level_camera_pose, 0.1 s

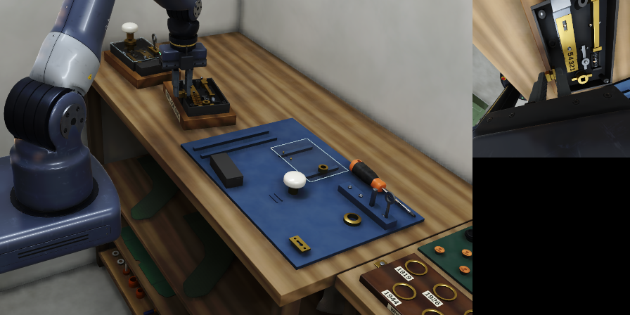R -93 681 1391, 0 100 0, 95 0 32, 19. Base. Camera 755, 4 53 85, 100 -7 0
R477670598500600500595500532019 B500500500

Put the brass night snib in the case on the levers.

R477671598500600500595500532000
